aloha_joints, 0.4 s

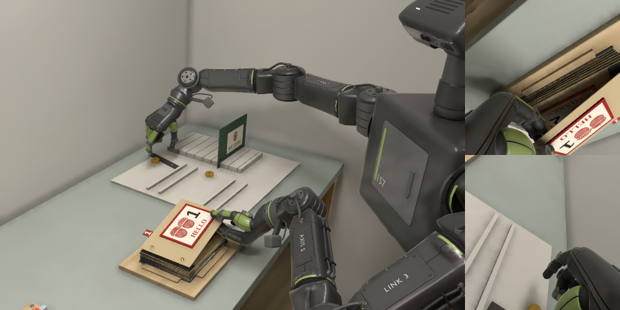R joints 80 70 -87 47 125 -62 -73, 514 -591 915, 7 -9 -99, 80 60 0, 44, tips 16 6 121, 15 87 122, 6 43 74, -10 40 66, -22 39 60. L joints 52 7 -86 114 6 -73 -109, 409 -172 937, 80 -59 5, 6 17 98, 0, tips 15 -39 124, 24 -55 125, 7 -53 125, -10 -42 57, -22 -42 52. Torso joints 411. Base. Camera 567 738 1528, -18 -89 -42, -98 17 7
[0.900, 0.116, -1.493, 1.994, 0.109, -1.268, -1.896, 0.00, 0.015, -0.039, 0.124, 0.024, -0.055, 0.125, 0.007, -0.053, 0.125, -0.010, -0.042, 0.057, -0.022, -0.042, 0.052, 1.395, 1.223, -1.517, 0.819, 2.174, -1.078, -1.273, 0.46, 0.016, 0.006, 0.121, 0.015, 0.087, 0.122, 0.006, 0.043, 0.074, -0.010, 0.040, 0.066, -0.022, 0.039, 0.060, 0.411, 0.000, 0.000, 0.000]

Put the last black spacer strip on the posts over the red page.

[0.891, 0.118, -1.483, 1.996, 0.112, -1.261, -1.881, 0.00, 0.015, -0.039, 0.124, 0.024, -0.055, 0.125, 0.007, -0.053, 0.125, -0.010, -0.043, 0.058, -0.021, -0.041, 0.052, 1.395, 1.223, -1.517, 0.819, 2.173, -1.078, -1.272, 0.23, 0.017, 0.021, 0.107, 0.016, 0.073, 0.108, 0.006, 0.044, 0.074, -0.010, 0.040, 0.066, -0.021, 0.039, 0.060, 0.411, 0.000, 0.000, 0.000]
